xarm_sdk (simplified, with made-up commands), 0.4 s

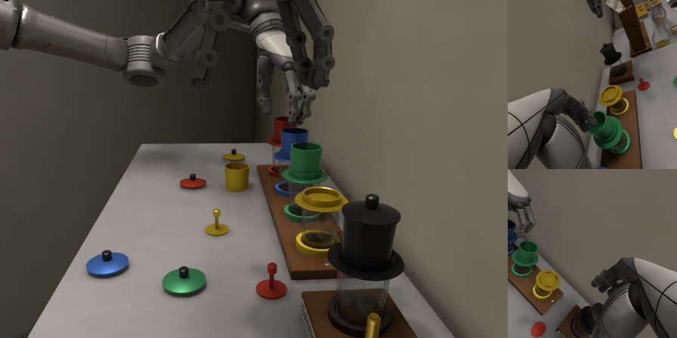R 684 -120 296, 0 0 -100, 94 34 0, 104, tips 9 -10 133, 25 112 135, 7 113 135, -11 113 131. L 715 192 195, 1 0 -100, -65 76 -1, 67, tips 12 -9 134, 26 -93 136, 7 -93 136, -11 -44 70. Camera 704 -570 344, -4 95 -32, 100 5 2
right.set_servo_cartesian([684.1, -120.4, 295.6, 180.0, -0.1, 109.8])
right.set_gripper_position(850)
right.move_thumb(8.8, -10.0, 133.1)
right.move_index(24.9, 112.2, 134.9)
right.move_middle(6.5, 112.7, 135.3)
right.move_ring(-11.4, 113.1, 131.3)
left.set_servo_cartesian([715.4, 192.1, 195.4, -179.6, 0.4, -139.3])
left.set_gripper_position(549)
left.move_thumb(11.8, -9.4, 134.2)
left.move_index(25.8, -92.6, 135.8)
left.move_middle(6.9, -92.7, 135.8)
left.move_ring(-11.0, -44.3, 69.7)

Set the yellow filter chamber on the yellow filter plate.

right.set_servo_cartesian([684.2, -120.4, 295.8, 180.0, -0.1, 109.8])
left.set_servo_cartesian([655.2, 264.6, 173.6, -180.0, 0.0, -139.4])
left.set_gripper_position(548)
left.move_thumb(11.9, -8.9, 134.2)
left.move_index(25.8, -92.8, 135.8)
left.move_middle(6.9, -92.9, 135.8)
left.move_ring(-11.1, -43.6, 70.9)
